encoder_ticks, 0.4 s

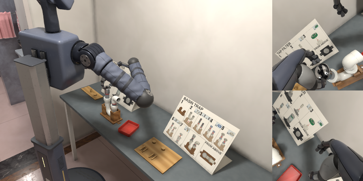R joints 7 58 -18 129 43 -80 37, 416 -282 293, -16 0 -99, 98 10 -16, 62, tips 15 9 124, 24 86 125, 6 85 125, -10 40 66, -21 39 59. L joints 40 13 -76 115 11 -93 64, 399 -64 255, -2 0 -100, -95 30 2, 54, tips 15 -12 124, 24 -82 126, 7 -82 126, -10 -40 66, -22 -40 59. Torso joints 918. Base. Camera -703 -885 1001, 77 41 -50, 48 -87 3
2127,2706,1847,3521,2537,1135,2469,62,15,9,124,24,86,125,6,85,125,-10,40,66,-21,39,59,2501,2196,1188,3352,2173,991,2775,54,15,-12,124,24,-82,126,7,-82,126,-10,-40,66,-22,-40,59,918,0,0,2048

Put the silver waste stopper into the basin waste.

2127,2707,1848,3522,2539,1135,2469,62,16,8,124,24,86,125,6,86,125,-10,40,66,-21,39,59,2531,2185,1209,3399,2209,925,2775,55,15,-12,124,24,-81,126,7,-83,126,-10,-40,66,-21,-39,60,917,0,0,2048
